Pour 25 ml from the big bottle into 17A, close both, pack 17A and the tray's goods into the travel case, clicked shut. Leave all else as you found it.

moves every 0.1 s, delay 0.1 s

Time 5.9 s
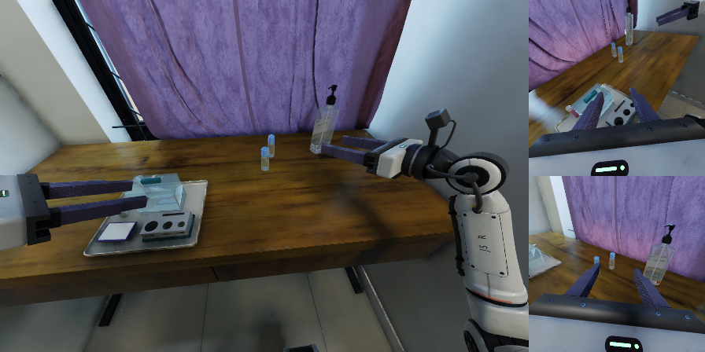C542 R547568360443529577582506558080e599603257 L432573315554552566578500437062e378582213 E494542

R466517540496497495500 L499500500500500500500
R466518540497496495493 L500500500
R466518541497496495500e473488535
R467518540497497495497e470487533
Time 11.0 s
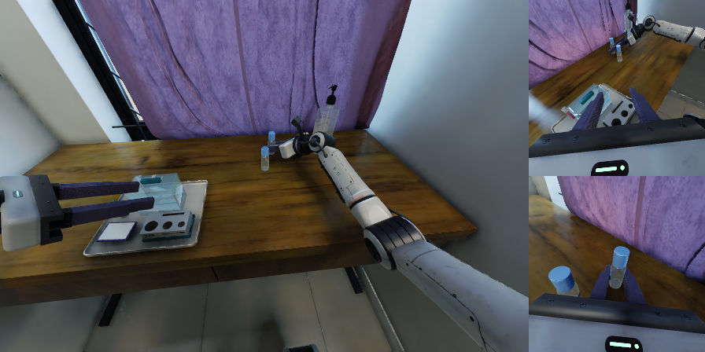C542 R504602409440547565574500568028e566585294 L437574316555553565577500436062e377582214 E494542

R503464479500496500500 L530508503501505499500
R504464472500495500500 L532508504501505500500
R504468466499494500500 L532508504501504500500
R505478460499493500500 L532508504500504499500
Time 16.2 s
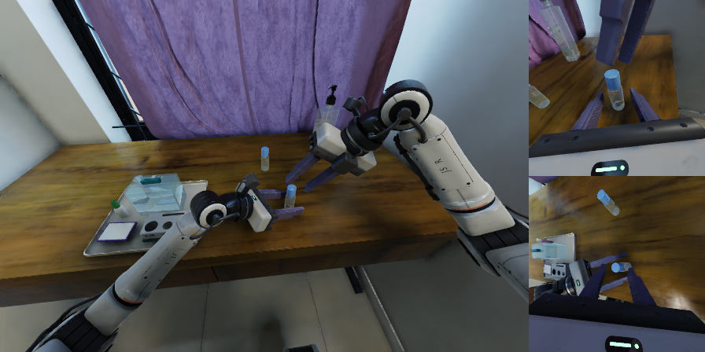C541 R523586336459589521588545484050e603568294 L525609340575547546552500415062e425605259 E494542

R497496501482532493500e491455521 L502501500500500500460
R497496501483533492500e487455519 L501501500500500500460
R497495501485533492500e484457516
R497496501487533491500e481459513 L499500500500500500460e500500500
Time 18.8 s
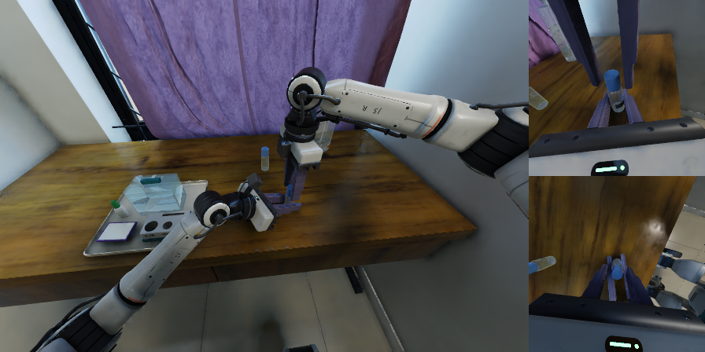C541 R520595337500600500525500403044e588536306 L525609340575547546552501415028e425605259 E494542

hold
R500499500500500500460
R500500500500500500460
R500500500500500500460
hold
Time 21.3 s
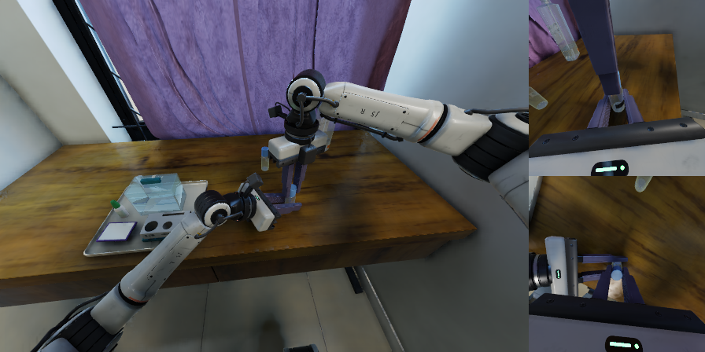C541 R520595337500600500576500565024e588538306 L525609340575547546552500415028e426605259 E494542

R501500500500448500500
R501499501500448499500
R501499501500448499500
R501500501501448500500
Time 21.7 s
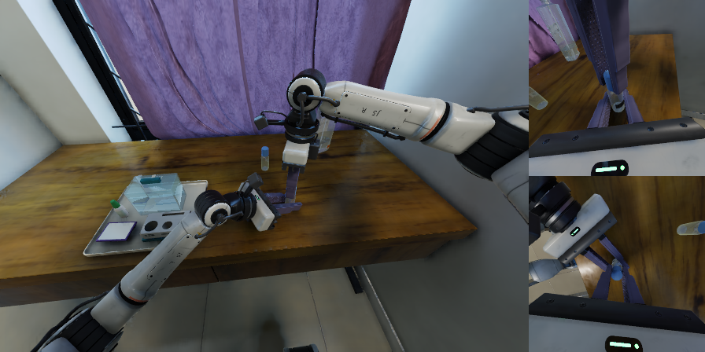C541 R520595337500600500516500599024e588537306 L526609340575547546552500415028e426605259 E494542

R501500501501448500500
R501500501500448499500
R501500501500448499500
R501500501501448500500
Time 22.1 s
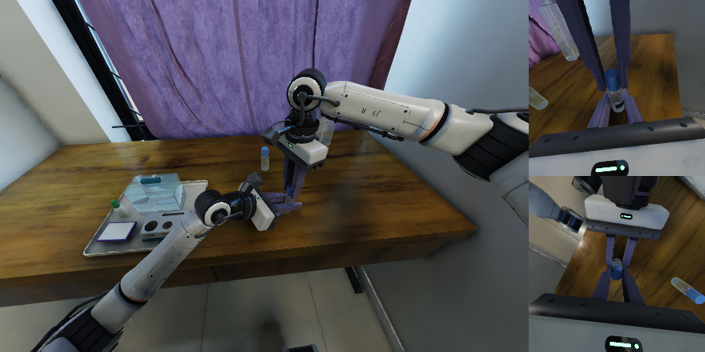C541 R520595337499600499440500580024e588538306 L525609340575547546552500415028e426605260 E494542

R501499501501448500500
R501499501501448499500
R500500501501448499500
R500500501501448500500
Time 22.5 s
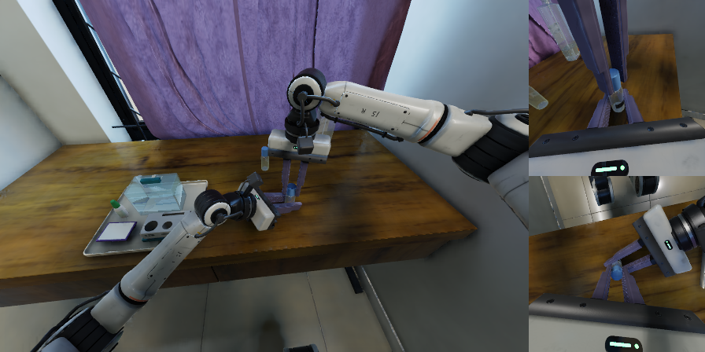C541 R520595337500600499401500513024e588539306 L525609340575547546552500415028e426605260 E494542

R501499501500450500500
R501499501501459499500
R500500501501471500515
R500500501500485500500
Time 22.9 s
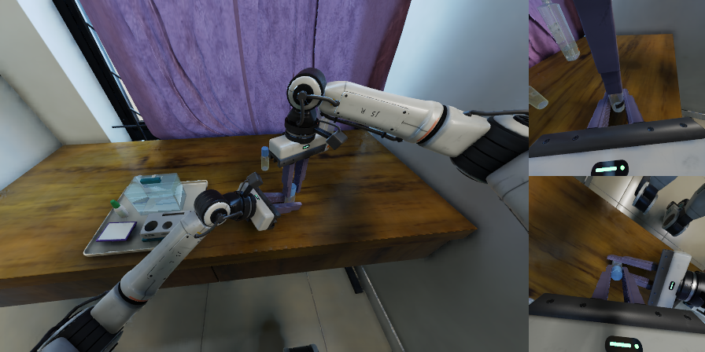C541 R520595337500600499418500443024e588539306 L525609340575547546552500415028e426605259 E494542

hold
R500500501501499500500
R499500500501501500500
R500500500500511500500
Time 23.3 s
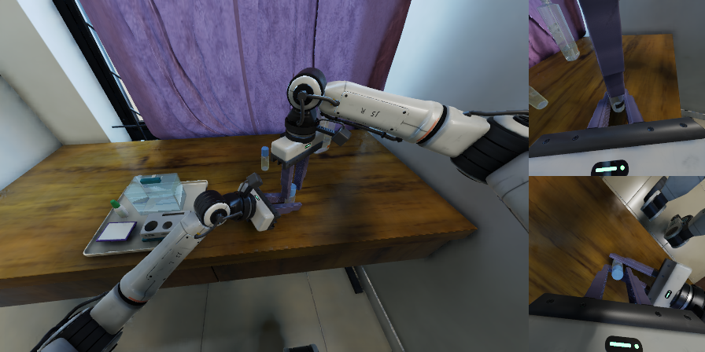C542 R520593335500600500426499433039e588538305 L525607338575547546552500415028e425604258 E494542

R500500500500523500500
R500500500500537500500
R500500500500547500500
R500500500500551500500e500497500
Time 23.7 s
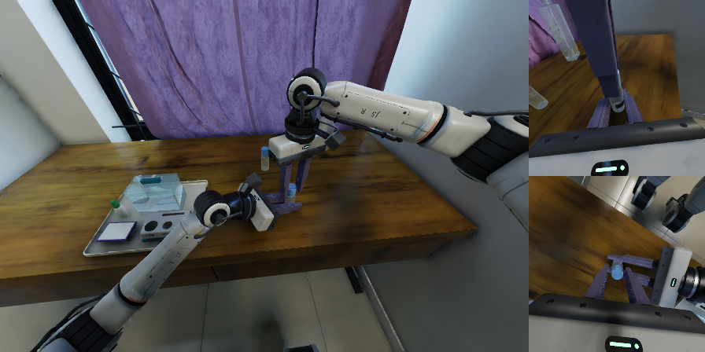C542 R520593335500600500408500462039e588538305 L525607338575547546552500415028e425604258 E494542

R500500500500552500500
R500500500500553500500
R500500500500553500500
R500500500500552500500
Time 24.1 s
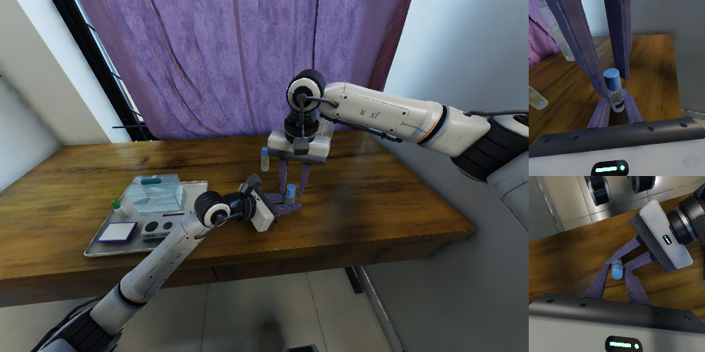C542 R520594335500600500413500548039e587538305 L525608338575547546552500415028e425604258 E494542

R500500500500552501500
R500500500500552501500
R500500500500552500500e499495500
R500500500500552500500
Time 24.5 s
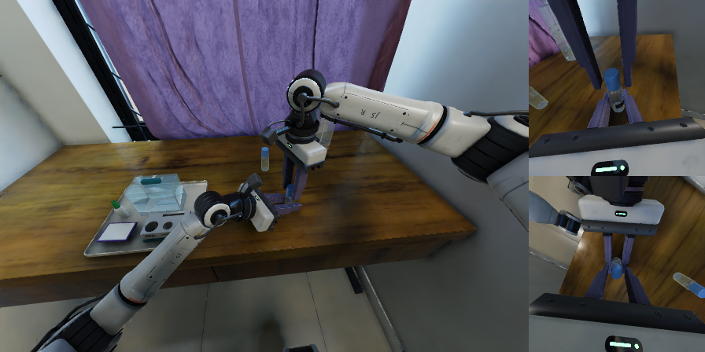C542 R520594335500600500464500593039e588538305 L525608338575547546552500415028e425604258 E494542

R499499500500552500500
R500499500500552500500
R500500500500550500500
R500500500501541501500
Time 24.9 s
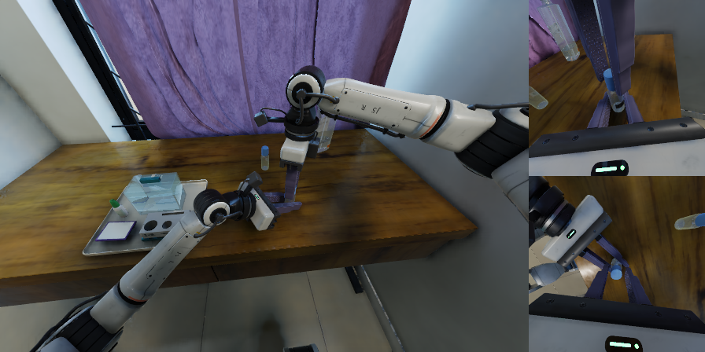C541 R520594337500600500542500591039e588537306 L525608340575547546552500415028e426605260 E494542

R500500500501530500500
R500500500500516500500
hold
hold
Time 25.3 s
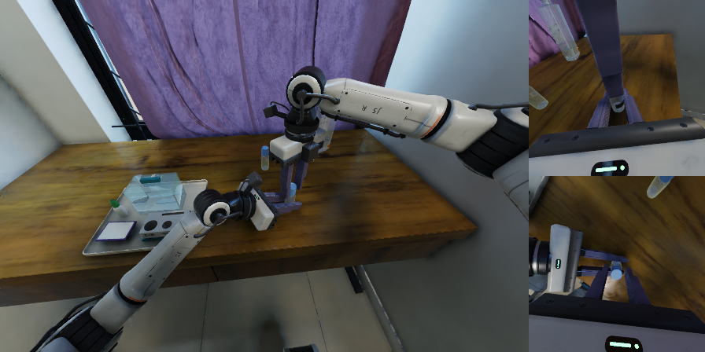C541 R520594337500600500578500562039e588536306 L525608340575547546552500415028e426605260 E494542

R500500500500500500461
hold
hold
hold
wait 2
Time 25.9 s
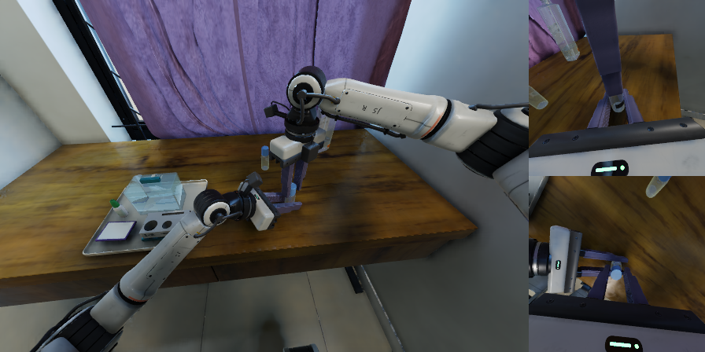C542 R520593335500600500579500562024e588535305 L525607338575547546552500415028e425604259 E494542

R501500500500498500500
R501500500500489500500
R501500500500477500500
R500500501500464499500
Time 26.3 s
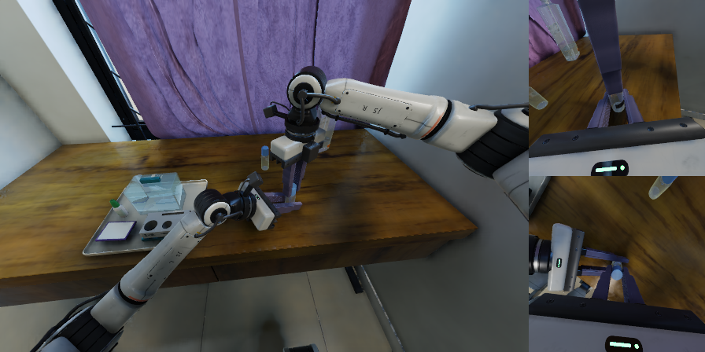C542 R520593335500600500574500567024e588535304 L525607338575547546552500415028e425604259 E494542

R500500501500454499500
R501500500500449500500
R501500500500448500500
R501500501501449499500
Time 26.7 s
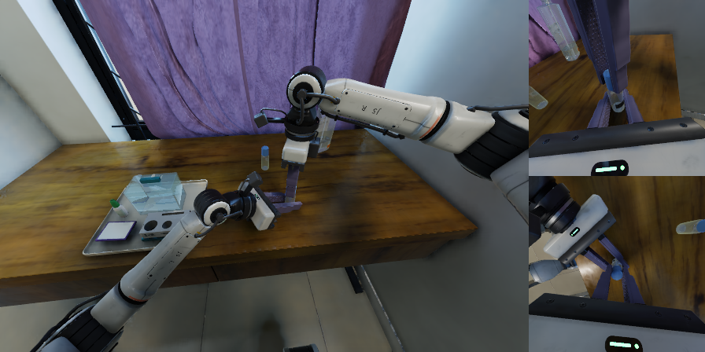C542 R520593335499600500518500598024e588536305 L525607339575547546552500415028e425604259 E494542

R500500501501449499500
R501500501500448499500
R501500501500448499500
R501500501501448499500
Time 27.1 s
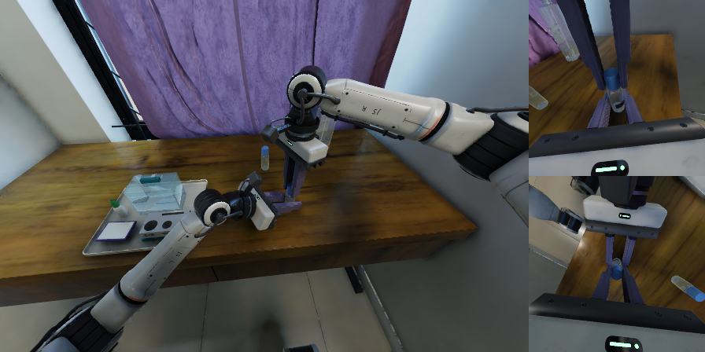C542 R520593335499600500442500582024e588537305 L525607339575547546552500415028e425604259 E494542

R501500501501448499500e500497500
R501500501500449499500
R501500501501449500500
R501500501501448500500
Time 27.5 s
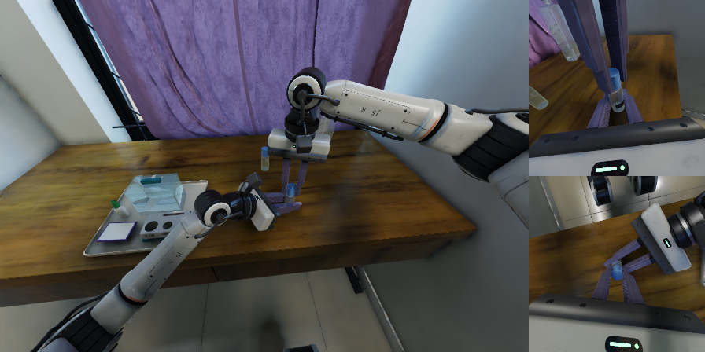C542 R520593335500600499401500516024e587537305 L525607339575547546552500415028e425604258 E494542

R500500501501450499500
R500500501501460499500
R500500501500471500500
R500500501500484500500
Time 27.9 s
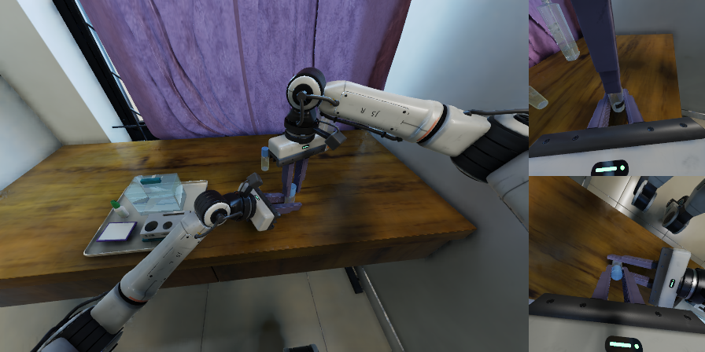C542 R520593335500600500415500447024e587537305 L525608339575547546552500415028e425604258 E494542

hold
hold
R500496500
R500492500
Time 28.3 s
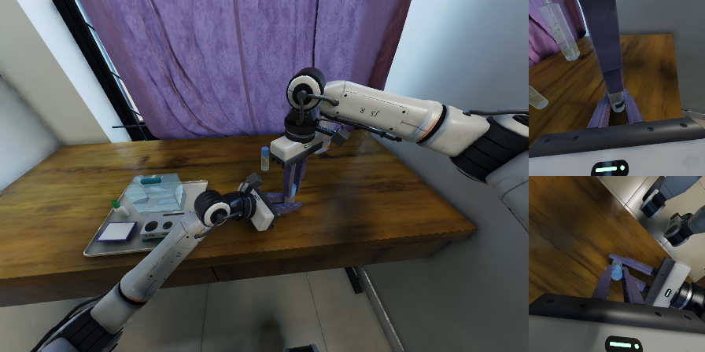C542 R520593335500600499424499435024e587538305 L525608339575547546552500415028e425604258 E494542

R501487500501503500500
R503484500500506500500
R509484499500512500500
R515487499500520500500
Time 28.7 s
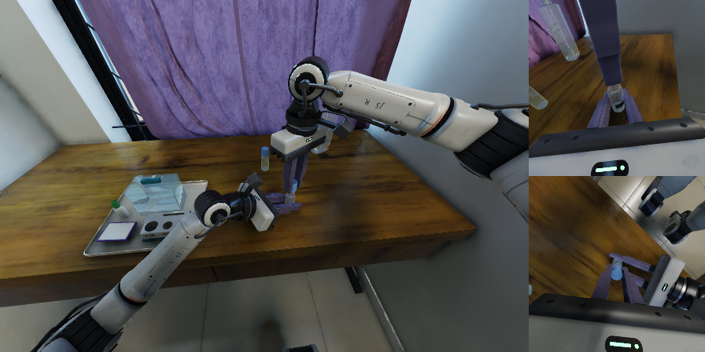C542 R520588335500600500421499439024e588535305 L525607338575547546552500414028e425604258 E494542

R518495497500528500500
R521503496499533500500 L500500500500500500532
R523509495499535500500
R524513496499536500500
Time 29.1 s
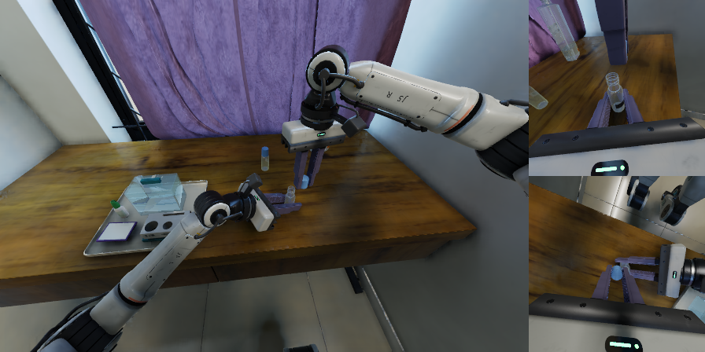C542 R528585334500600500403500474024e594534302 L525608338575547546552500414028e425604258 E494542

R524516496500537500500e522505488
R523517496500537500500e520503488
R523517496500536500500
R523517496500536500500 L500499500
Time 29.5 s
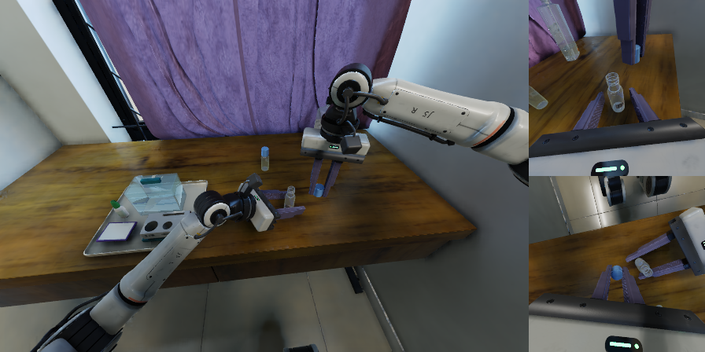C541 R539593334500600500405500530024e604538298 L525609340575547546552500415060e426605259 E494542

R524518496500536500500 L498498499
R524518496500536500500 L496496497
R523518496500536500500 L492493495
R522517497500534500500 L488490493
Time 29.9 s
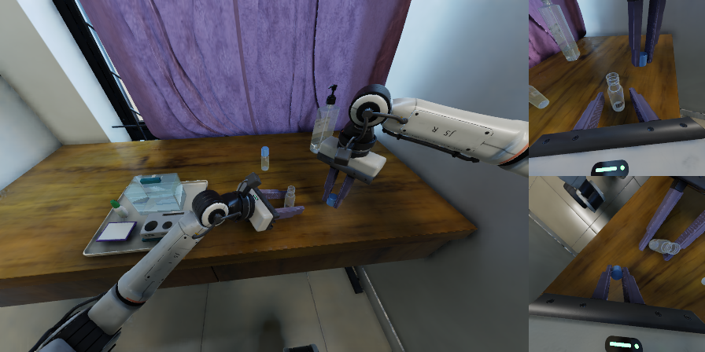C541 R550601332500600500435500576024e613541292 L524608339575547546552500415060e425605259 E494542

R518516497499528500500 L485487491
R513515498500521500500 L484486490
R508513499500513500500 L485487491
R504510499500506500500 L487488492
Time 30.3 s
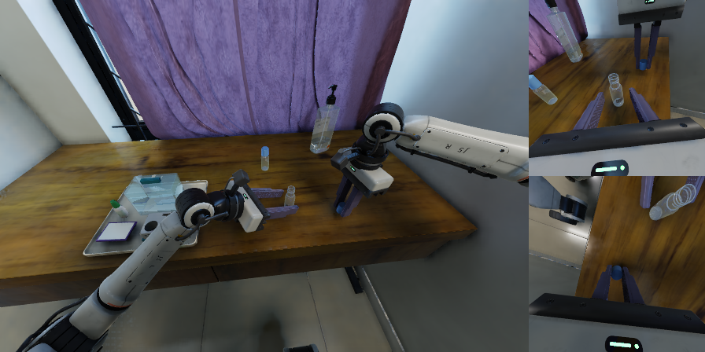C541 R558609331500600500476500597024e619545286 L517602335575547546552500415060e418604257 E494542

R502507500 L490492495
R500504500 L495496497
L498498499
hold
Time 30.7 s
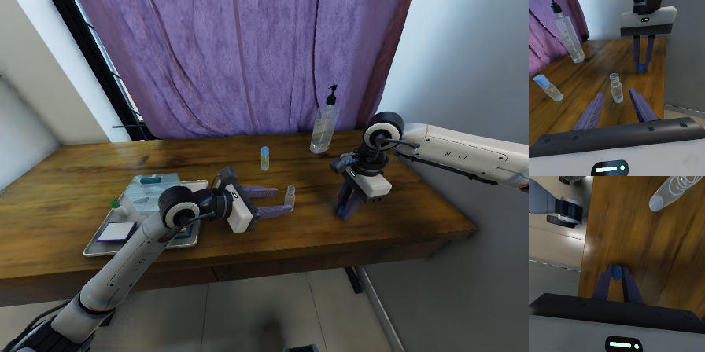C542 R559611329500600500479500598024e619544284 L514597331575547546552500415060e415602255 E494542

hold
L500500500
R500500500500500500521
hold
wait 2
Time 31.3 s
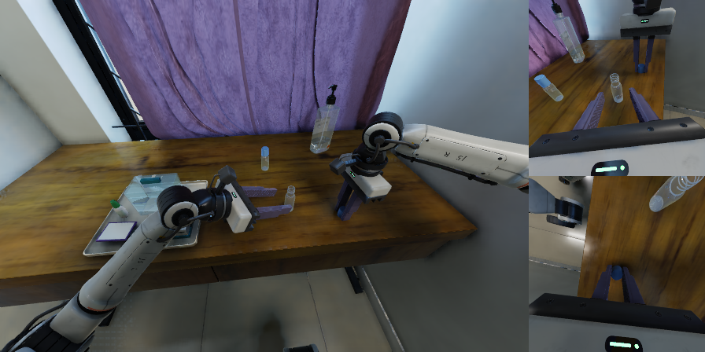C542 R558611329500600500479500598039e619544284 L513597331575547546552500414060e415602255 E494542

hold
hold
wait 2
R500495500
R500489501500501500510
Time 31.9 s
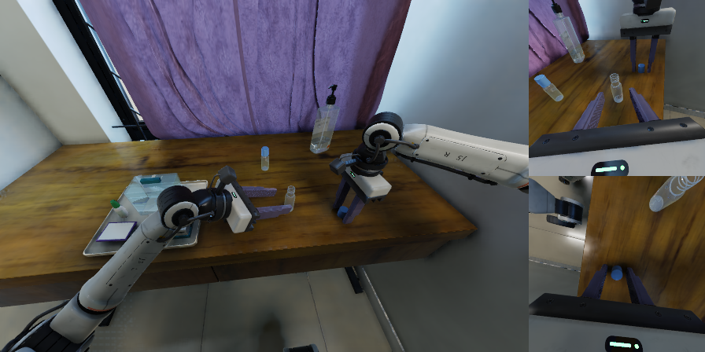C542 R559610329500600500479500598045e619544284 L513597331575547546552500414060e415602255 E494542

R501482506502503501500
R501476513504506503521
R502474523506511507500
R502475534509516510513
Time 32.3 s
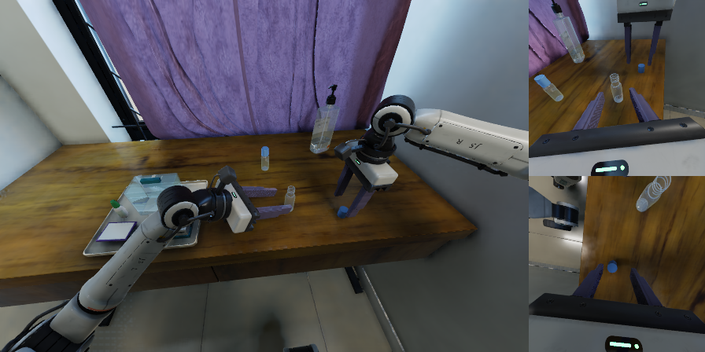C542 R559601333496600504486495599066e619542284 L513597331575547546552500414060e415602255 E494542

R503480543511520512500e507494493
R504483549512522514511
R504484551512522516500
R504485551512522517511
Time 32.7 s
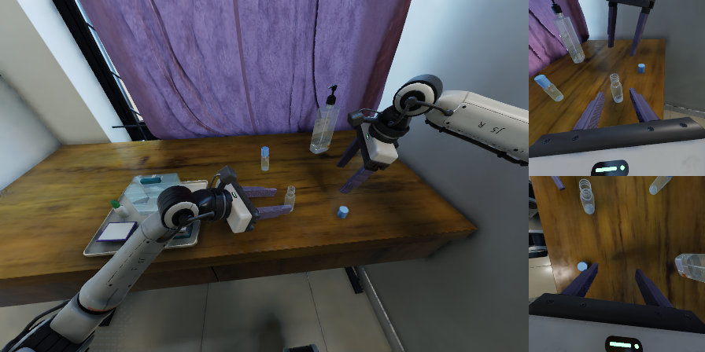C542 R560592356479594527524479595088e622540281 L513597331575547546552500414060e415602255 E494542

R505484551512522518500
R506484551511522519511
R506484551511521520500
R505484550511520520511
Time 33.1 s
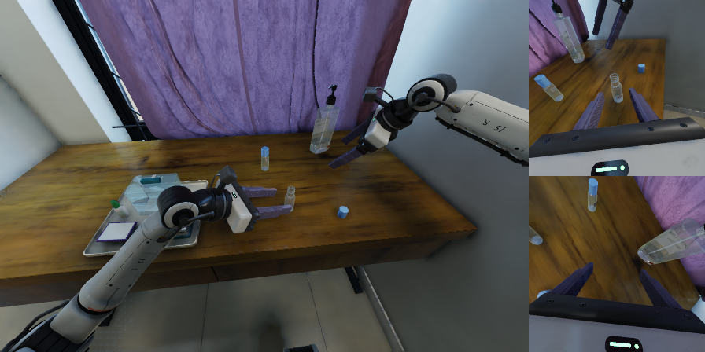C542 R563585379467580550560477577110e622543281 L513597331575547546552500415060e415602255 E494542

R505483550511519521500
R505482549510518522500
R505484545509515520500
R504487538508512517500
